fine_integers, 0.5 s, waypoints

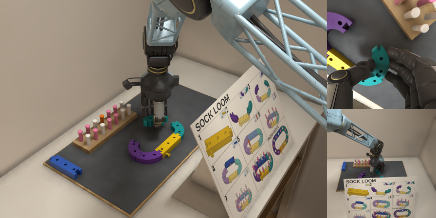R 782 -292 63, 6 -5 -100, 70 -71 8, 25, tips 0 -23 175, 30 19 177, 0 25 179, -30 19 177. Base. Camera 205 522 823, 45 -67 -59, -82 -57 2
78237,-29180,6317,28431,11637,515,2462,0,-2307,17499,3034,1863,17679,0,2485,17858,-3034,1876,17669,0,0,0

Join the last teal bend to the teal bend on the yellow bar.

77604,-30473,6315,28439,11515,378,1009,0,-1275,17126,3034,1505,17570,0,1232,17513,-3034,1628,17603,1,0,3
